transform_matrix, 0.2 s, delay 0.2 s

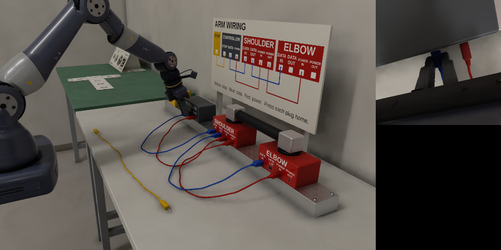R 676 158 65, 35 -1 -94, -1 -100 1, 15. Base. Camera 171 -921 467, 40 84 -36, 90 -43 0
matrix: 0.937 -0.005 0.350 0.676 -0.003 -1.000 -0.007 0.158 0.350 0.005 -0.937 0.065; gripper: 0.015
base: 0.000 0.000 0.000

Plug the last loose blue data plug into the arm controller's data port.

matrix: 0.940 -0.004 0.342 0.674 -0.003 -1.000 -0.003 0.158 0.342 0.002 -0.940 0.066; gripper: 0.029
